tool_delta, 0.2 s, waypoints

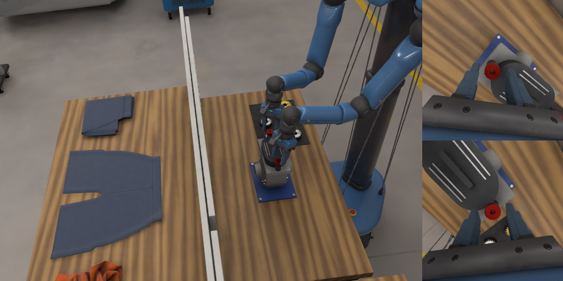R 171 1323 1339, -8 98 -18, -91 0 41, 46. L 191 1323 1159, -17 98 -11, -57 0 82, 46. Base. Camera 1582, -5 72 69, 100 7 0

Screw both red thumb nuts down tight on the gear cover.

R487494480501517498500 L486495481501517498500 B500500500
